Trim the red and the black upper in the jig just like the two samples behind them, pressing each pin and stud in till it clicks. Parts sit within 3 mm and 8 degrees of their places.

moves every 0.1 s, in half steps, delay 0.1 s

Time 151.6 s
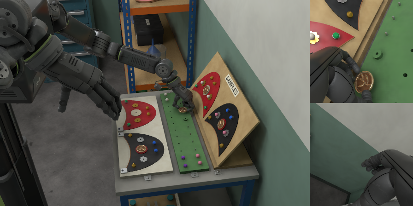C537 R471595374500600500600500495081t513490603i518589604m503590605r489590602l476588586e378573358 L528730542499600497411500546020t513484591i514439592m506464562r492466556l482467551e440663571

Lt500503500i500501500
Lt500499499i500503499m500500499r500500499l500500499
Lt500498499i500504498m500500497r500500497l500500498
Lt500496499i501505498l501500498
L497496501t500496499i501506499m500500497r500500497l501500498
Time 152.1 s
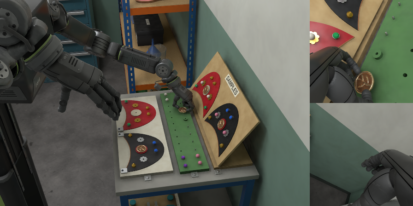C537 R471595374500600500600500495081t513490603i518589604m503590605r489590602l476588586e378573358 L528730542499600497411500546020t514484591i514440591m506463560r492466554l482467549e440663571

L497492501t500495499m500500497l501500498
L497484501i501507498r500500498l500500498
L499478502m500500497r500500498l500500498
L499474502
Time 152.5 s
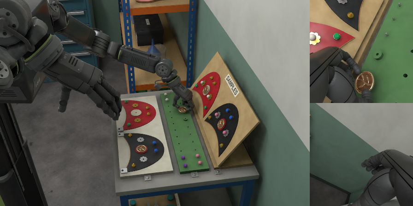C537 R471595374500600500600500495081t513490603i518589604m503590605r489590602l476588586e378573358 L528728542499600497411500546019t514484591i514440592m506463556r492466551l482467546e440663572

L496470500m500500498r500500498l500500498
L482466500
L462466499m500499498r500499498l500499498
L434474499
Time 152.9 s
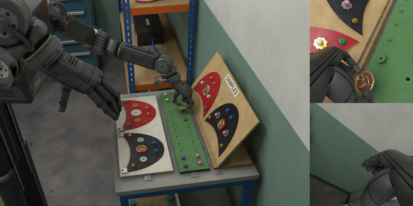C537 R471595374500600500600500495081t513490603i518589604m503590605r489590602l476588586e378573358 L527723542499600497411500546019t514484591i514440592m506463554r492466549l482467545e437661575

L405486498
L381494497
L368498496r499499499l500499499
L364500496
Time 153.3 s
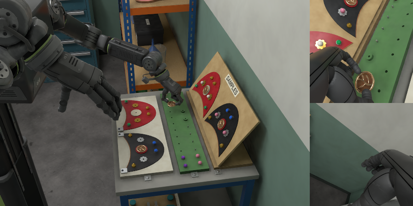C537 R471595374500600500600500495081t513490603i518589604m503590605r489590602l476588586e378574358 L511721541499600497411501546020t514484591i514440592m506462553r492466548l482466543e423658585

L364500496
L368504496
L380510495
L409522495
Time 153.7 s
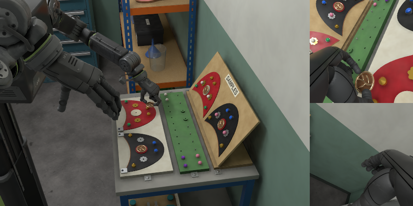C537 R471595374500600500600500495081t513490603i518589604m503590605r489590602l476588586e378573358 L489721541499600497411501546020t514484591i514440592m506462553r491465547l482465543e408652592

L438530499
L467526499
hold
hold
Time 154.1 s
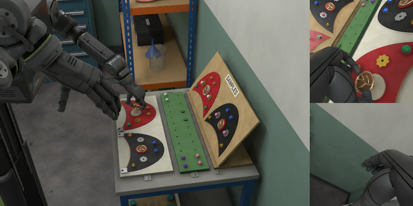C537 R471595374500600500600500495081t513490603i518589604m503590605r489590602l476588586e378573358 L478725540499600497411501546020t514484591i514440592m506462553r491465547l482465543e403651592

hold
hold
hold
L498500499500508500500
L498502499500516500500
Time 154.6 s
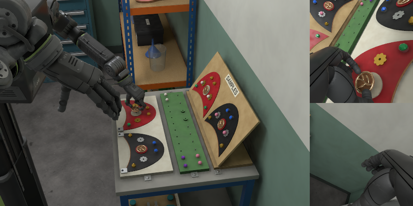C537 R471595374500600500600500495081t513490603i518589604m503590605r489590602l476588586e378573358 L478726540499600497412500547020t514484591i514440592m506462553r491465547l482465543e403651593

hold
L499502502500508500500
L500502500
L498506499
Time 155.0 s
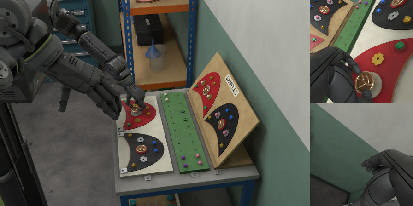C537 R471595374500600500600500495081t513490603i518589604m503590605r489590602l476588586e378573358 L478726540499600497415500553020t514484591i514440592m506462553r491465547l482465543e406649594

L498508499
L497508501
hold
hold
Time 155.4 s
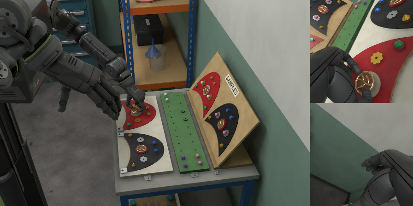C537 R471595374500600500600500495081t513490603i518589604m503590605r489590602l476588586e378573358 L478727540499600497415500553020t514484591i514440592m506462553r491465547l482465543e406650593

hold
Lt500492497i502510496r500499500
L500502500t500489496i502512495
L500504500i502513495
L500506500
L500508500
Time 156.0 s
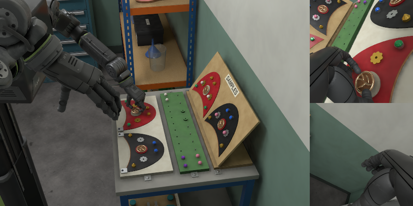C537 R471595374500600500600500495081t513490603i518589604m503590605r489590602l476588586e378573358 L478727540499600497415500553020t514484591i514440592m506462553r491464547l482465543e406650593

L499510502
L499510502
L500510500
hold
